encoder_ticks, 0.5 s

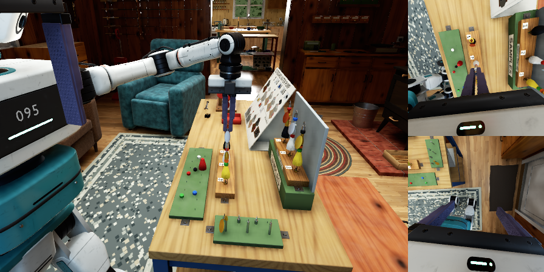R joints 154 32 -115 91 142 -104 53, 359 -169 1199, 0 0 -100, 0 -100 0, 128. L joints 99 67 -82 90 94 -106 125, 459 419 978, 0 0 -100, 98 20 0, 7. Torso joints 304. Base. Camera 606 -350 1318, -26 86 -43, 96 29 0
3804,2415,740,3082,3664,866,2651,128,3169,2809,1119,3074,3114,840,3474,7,304,0,0,2048

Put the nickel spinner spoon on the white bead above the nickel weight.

3804,2415,740,3082,3664,866,2651,128,3137,2820,1111,3090,3103,876,3476,22,304,0,0,2048
